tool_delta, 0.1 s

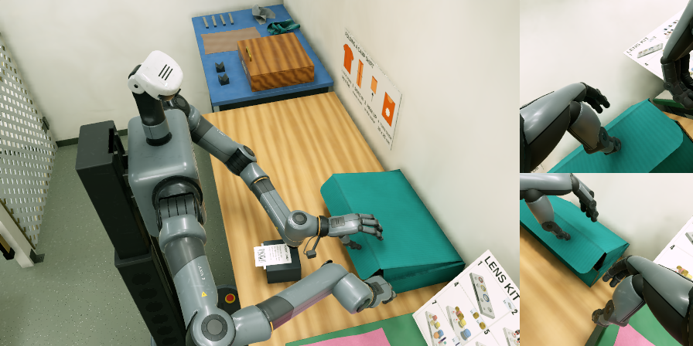R 238 1102 632, -7 98 19, 89 -3 46, 58, tips 16 10 124, 27 84 125, 6 84 125, -16 84 121. L 262 1052 791, 70 72 0, -72 70 -1, 62, tips 16 -8 124, 27 -86 125, 6 -86 124, -16 -86 121. Base. Camera 1214, -4 69 72, 100 6 0

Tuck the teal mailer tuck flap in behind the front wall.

R500500500500500500501t500500500i500499500r500500500 L499496489501499499501t500499500i500498500m500498500r500498500 B500500500
